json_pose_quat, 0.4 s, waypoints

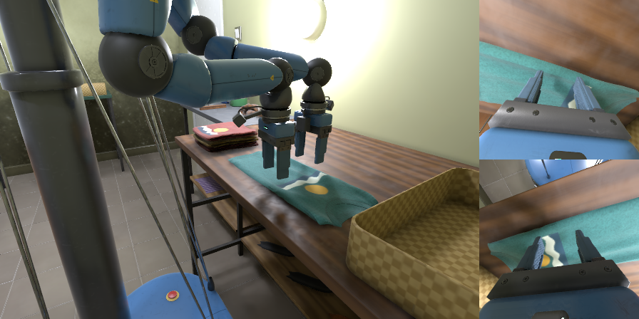R 324 -145 56, 2 0 -100, 13 99 0, 63. L 465 -111 54, -2 1 -100, 12 -99 -1, 61. Base. Camera -56 -665 324, 44 82 -35, 88 -48 -2
{"right": {"position": [0.324, -0.145, 0.056], "rotation": [0.012, 0.064, 0.998, -0.001], "gripper": 0.063}, "left": {"position": [0.465, -0.111, 0.054], "rotation": [0.003, -0.998, -0.062, 0.008], "gripper": 0.061}, "base": [0.000, 0.000, 0.000]}

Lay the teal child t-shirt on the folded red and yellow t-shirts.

{"right": {"position": [0.322, -0.123, 0.045], "rotation": [0.020, 0.005, 1.000, 0.004]}, "left": {"position": [0.462, -0.124, 0.044], "rotation": [0.001, -1.000, -0.001, 0.000], "gripper": 0.064}}
